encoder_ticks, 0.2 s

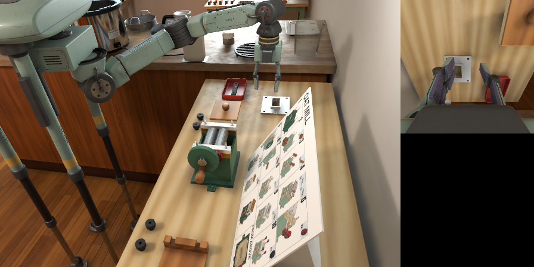R joints -41 105 79 70 -102 -105 65, 820 47 132, 0 -1 -100, -99 12 0, 54. Torso joints 618. Base. Camera 750 -908 645, -15 79 -60, 99 12 -9
1580,3247,2951,2843,890,853,2788,54,618,0,0,2048

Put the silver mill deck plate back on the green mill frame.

1580,3213,2980,2784,933,884,2861,54,618,0,0,2048
